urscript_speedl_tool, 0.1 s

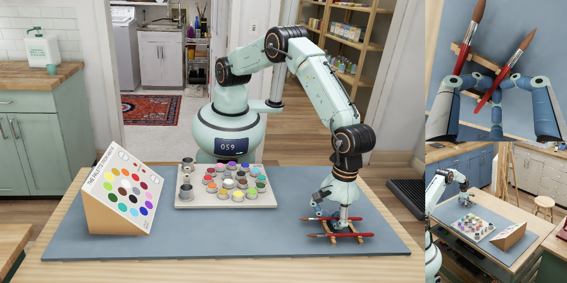R 345 572 656, 0 100 0, -4 0 100, 12, tips 0 -14 132, 11 9 130, -11 8 132. Base. Camera 591, 1 45 89, 100 -3 0

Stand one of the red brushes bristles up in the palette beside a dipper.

speedl(in_tool([0.001, -0.002, -0.050, 0.00, 0.00, 0.00]), a=5)
rq_move(240)
set_thumb([0.000, 0.000, 0.000])
set_index([0.000, 0.000, 0.000])
set_middle([0.000, 0.000, 0.000])
set_base([0.000, 0.000, 0.00])
